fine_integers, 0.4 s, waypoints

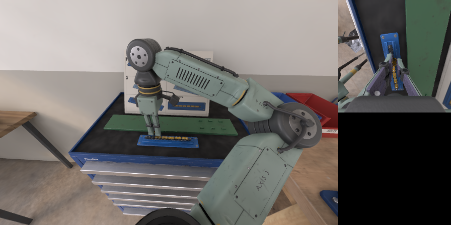R 536 43 55, -6 -3 -100, 98 -20 -5, 9. Base. Head -1 37. Camera 243 -2 354, 80 -2 -60, -2 -100 0
53602,4306,5461,-24239,-19730,971,941,0,0,0,-202,6482

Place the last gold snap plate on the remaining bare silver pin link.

52869,6013,4636,-22974,-21217,983,0,1,19,-1,-209,6482
